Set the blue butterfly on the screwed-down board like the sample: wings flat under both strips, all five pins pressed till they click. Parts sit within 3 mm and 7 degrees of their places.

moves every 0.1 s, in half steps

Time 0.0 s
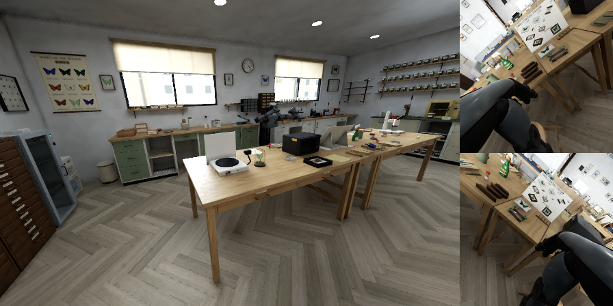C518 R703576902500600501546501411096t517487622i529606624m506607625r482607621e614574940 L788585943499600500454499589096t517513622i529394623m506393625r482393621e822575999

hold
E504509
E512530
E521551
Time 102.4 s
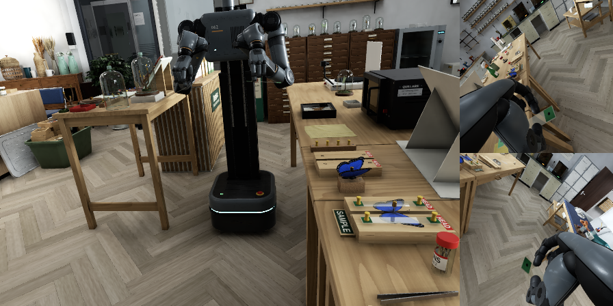C521 R451548578502600496469497405007t518529607i525561609m506544570r487541562e431556669 L523547569498600497494503600007t517472608i525440609m506456568r487459561e566556652

B536500492
B541500490
B546500489
B550499488
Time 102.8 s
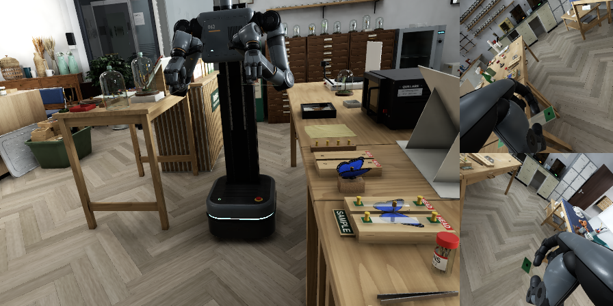C521 R445548562502600496466497406007t518529607i525561609m506544570r487541562e427556654 L517547551498600497497503600007t517472608i525440609m506456568r487459561e562556633

B554499487
B557499487
B561499487
B564499485
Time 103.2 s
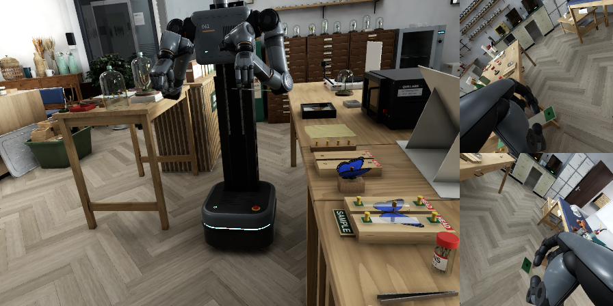C521 R435548540502600496462497407007t518529607i525561609m506544570r487541562e422556633 L507547525498600497501503600007t517472608i525440609m506456568r487459561e556556607

B567499484
B569499484
B571499483
B573499483
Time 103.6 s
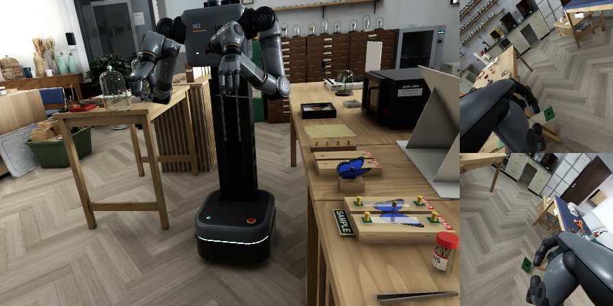C521 R423548513501600496458497409007t518529607i525561609m506544570r487541562e414556608 L493548495497600497506503600007t517472608i525440609m506456568r487459561e546556575

B575499483
B575499482
B575499482
B575499482
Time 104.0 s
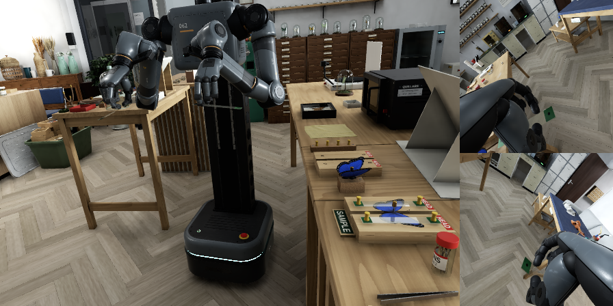C521 R408548486501600496453497412007t518529607i525561609m506544570r487541562e405556581 L478548464497600497511503599007t517472608i525440609m506456568r487459561e535556541

B575499482
B575498482
B573498482
B571499484
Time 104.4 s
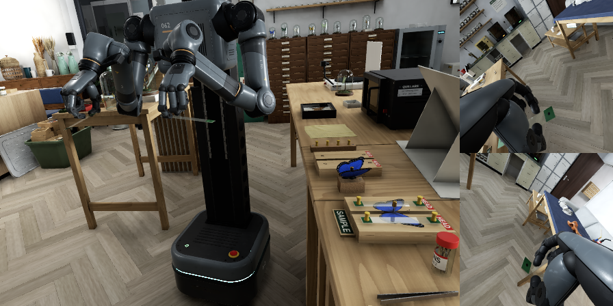C521 R391548460501600496448497415007t518529607i525561609m506544570r487541562e394556555 L460548434497600497517503598007t517472608i525440609m506456568r487459561e521556508

B569499486
B568499485
B565499484
B561499486
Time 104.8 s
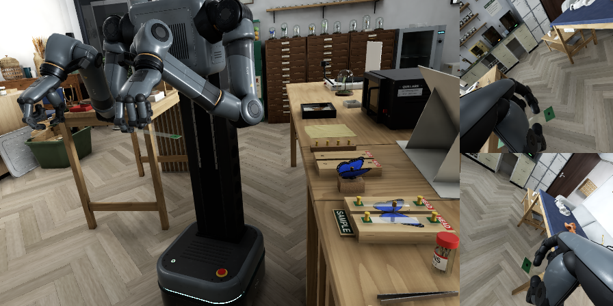C521 R376548437501600496444497417007t518529607i525561609m506544570r487541562e382556531 L444548408497600498521503598007t517472608i525440609m506456568r487459561e508556478

B558499487
B554499487
B550499489
B546499490
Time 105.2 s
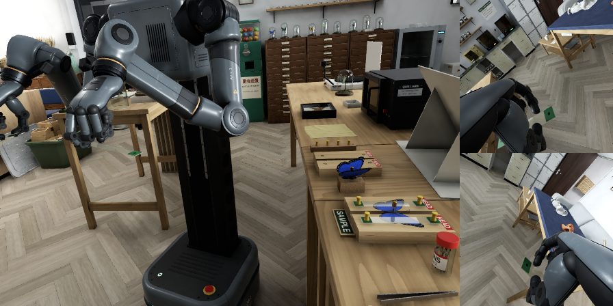C521 R363548419501600496441497419007t518529607i525561609m506544570r487541562e373556513 L429548388497600498525503597007t517472608i525440609m506456568r487459561e496556455

B542499491
B537500492
B532500494
B526500494
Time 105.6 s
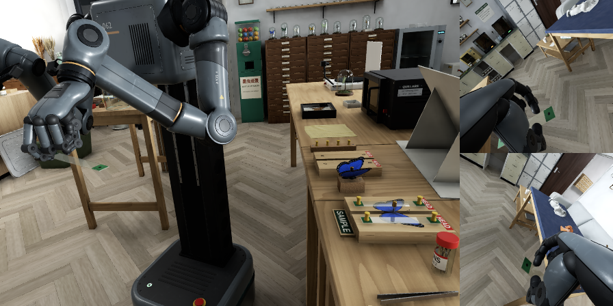C521 R354548407501600496440497420007t518529607i525561609m506544570r487541562e365556500 L420548375497600498527503596007t517472608i525440609m506456568r487459561e487556439

B521500494
B516500495
B511500497
hold
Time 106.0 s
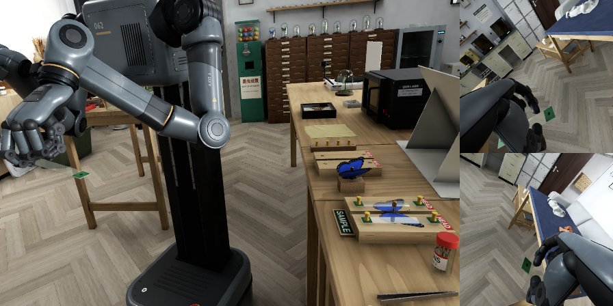C521 R350548403501600496439497421007t518529607i525561609m506544570r487541562e362556494 L415548369497600498528503596007t517472608i525440609m506456568r487459561e483556432

B501500501
B500500505
B501500511
B502500519
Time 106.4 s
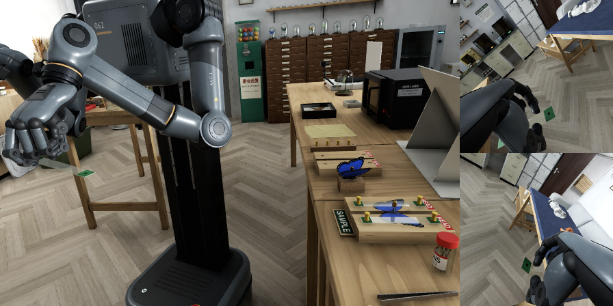C521 R352548401501600496440497420007t518529607i525561609m506544570r487541562e362556493 L418547369497600497526503596007t517472608i525440609m506456568r487459561e484556432

B503500525
B503500531
R502500499 L503500501 B503500536
B504500542
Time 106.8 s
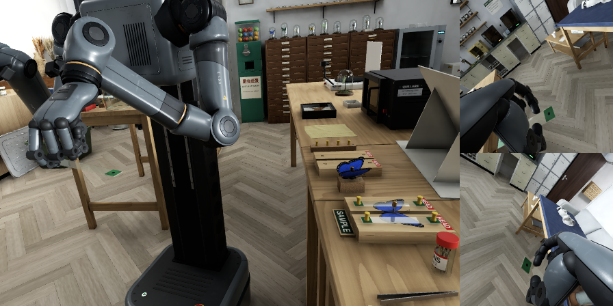C521 R362548392501600496448497414007t518529607i525561609m506544570r487541562e362556485 L430548367497600497517503599007t517472608i525440609m506456568r487459561e489556435

R502498499 B505500546
L501500497 B505500551
B505500556
B506500561
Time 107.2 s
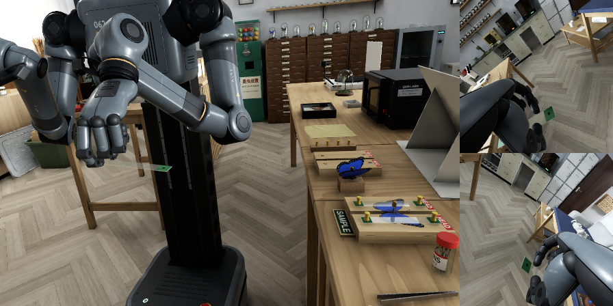C521 R379548379502600496462497407007t518529607i525561609m506544570r487541562e364556471 L450548364498600497501503600007t517472608i525440609m506456568r487459561e497556441

R502500502 B506500565
B507500569
L502500500 B507500573
B508500576
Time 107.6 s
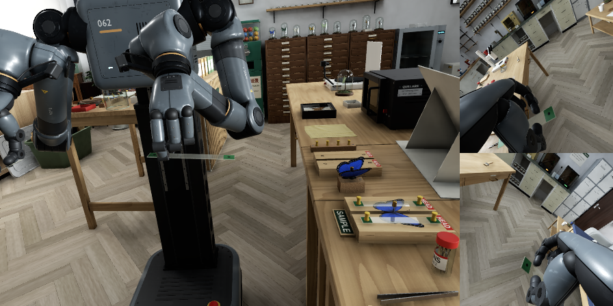C521 R404548366502600497482497402007t518529607i525561609m506544570r487541562e370556454 L477548366498600496481503598007t517472608i525440609m506456568r487459561e506556451

B508500580
B508500582
B508500585
R502498500 B508500586
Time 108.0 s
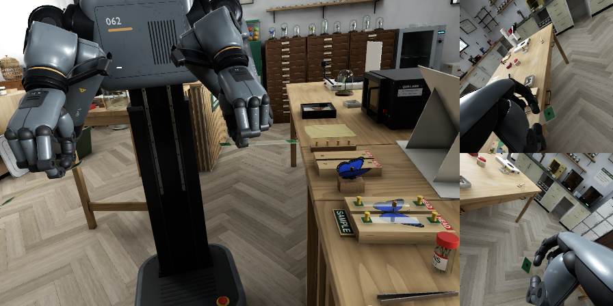C521 R435548358503600497506497400007t518529607i525561609m506544570r487541562e382556436 L506548376499600496458503591007t517472608i525440609m506456568r487459561e515556465

B508501588
B509501589
B509501590
B509501590
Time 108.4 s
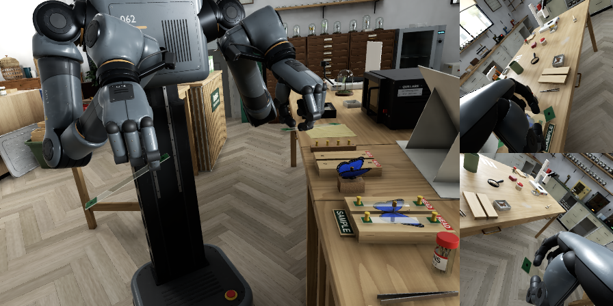C521 R471548358504600498531497405007t518529607i525561609m506544570r487541562e399556420 L535548394500600496436503577007t517472608i525440609m506456568r487459561e520556482

L499500502 B509501590
R499500502 B509501588
B508501587
B508501585
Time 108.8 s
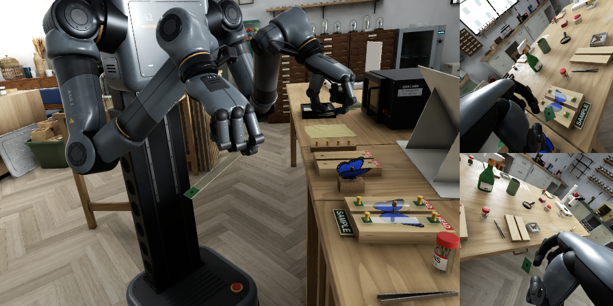C521 R505548367504600499555497416007t518529607i525561609m506544570r487541562e419556408 L557548418501600496419503558007t517472608i525440609m506456568r487459561e520556500

B508501584
B508501581
B508501578
B508501575
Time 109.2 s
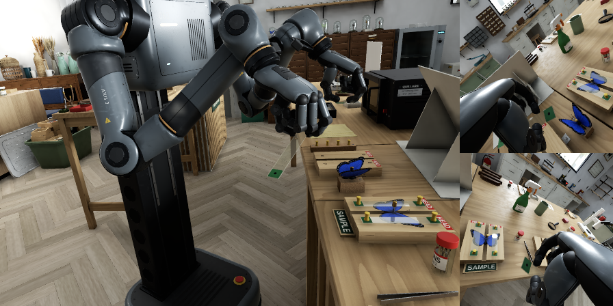C521 R533548383504600500573497431007t518529607i525561609m506544570r487541562e441556403 L572548445502600497407503537007t517472608i525440609m506456568r487459561e517556516

B507500572
B506500568
B506500563
B506500559
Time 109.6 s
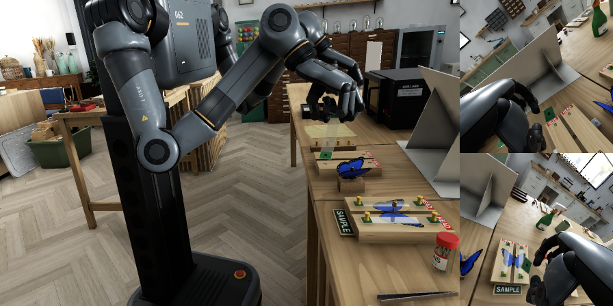C521 R553548401504600501585497447007t518529607i525561609m506544570r487541562e459556402 L579548469503600497402503518007t517472608i525440609m506456568r487459561e511556528

R499500498 L499498498 B505500555
B505500550
B505500544
L499500498 B504500539
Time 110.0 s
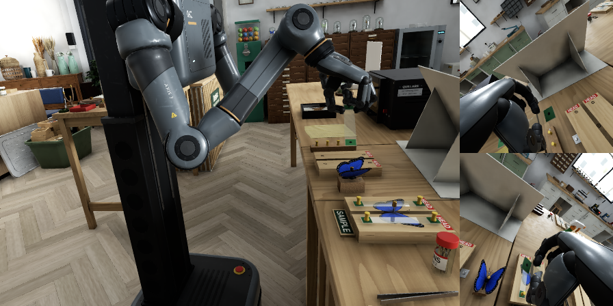C521 R565548416504600501592497460007t518529607i525561609m506544570r487541562e473556404 L581547488503600497400503504007t517472608i525440609m506456568r487459561e505556536

B503500534
R498500498 B503500528
B502500522
B502500516
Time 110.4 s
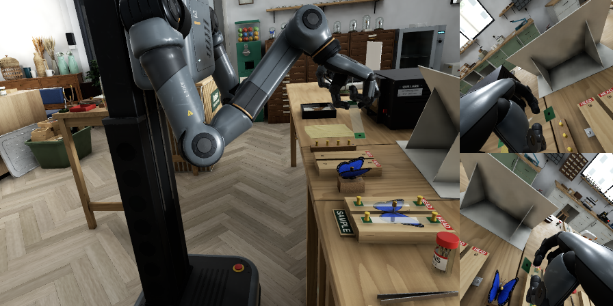C521 R571548425504600502594497467007t518529607i525561609m506544570r487541562e480556406 L581548498503600498400503496007t517472608i525440609m506456568r487459561e501556541

R500498498 L500500498 B501500511
hold
hold
hold
